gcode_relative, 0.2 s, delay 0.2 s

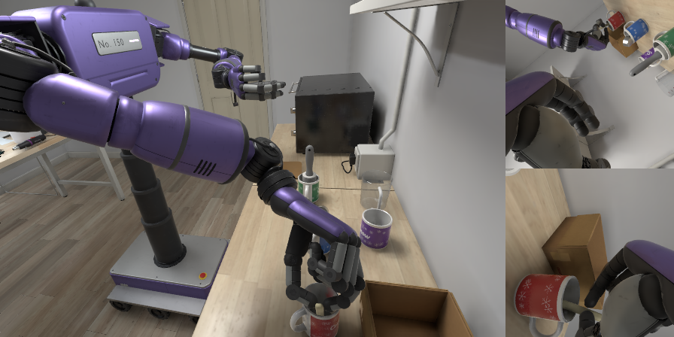R 908 -654 988, -2 -72 -70, 100 -8 5, 0, tips 29 62 196, 32 97 198, 11 78 114, -18 74 102, -39 72 93. L 735 100 1260, 100 0 -1, 0 100 0, 60, tips 26 -39 218, 41 -125 219, 11 -125 219, -17 -70 116, -37 -68 104. Camera 891 -961 1482, -24 84 -48, 97 22 -10

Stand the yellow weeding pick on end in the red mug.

T1 G91 G1 X0.0 Y0.0 Z0.0 A0.0 B0.0 C0.0 S17.9
T1 M100 (thumb) 0.0 1.1 0.0
T1 M100 (middle) -1.0 -1.4 7.2
T1 M100 (ring) 0.1 -0.9 2.5
T1 M100 (little) -1.4 0.4 0.3
T2 G91 G1 X0.0 Y0.0 Z0.0 A0.0 B0.0 C0.0 S59.5
